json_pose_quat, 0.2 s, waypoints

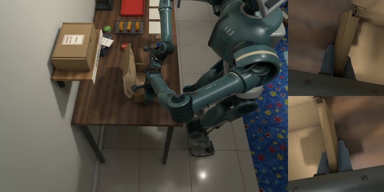R 453 -90 26, 54 0 -84, -1 -100 -1, 9. L 451 121 23, 17 0 -99, -1 -100 0, 9. Base. Camera 442 764 1078, 2 -54 -84, -100 0 -2
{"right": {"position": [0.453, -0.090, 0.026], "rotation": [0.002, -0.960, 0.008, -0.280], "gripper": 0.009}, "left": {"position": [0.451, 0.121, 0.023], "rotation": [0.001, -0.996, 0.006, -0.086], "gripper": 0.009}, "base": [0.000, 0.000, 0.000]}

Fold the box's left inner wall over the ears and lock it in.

{"right": {"position": [0.454, -0.092, 0.025], "rotation": [0.000, -0.959, 0.007, -0.283], "gripper": 0.004}, "left": {"rotation": [0.000, -0.996, 0.006, -0.086], "gripper": 0.006}}
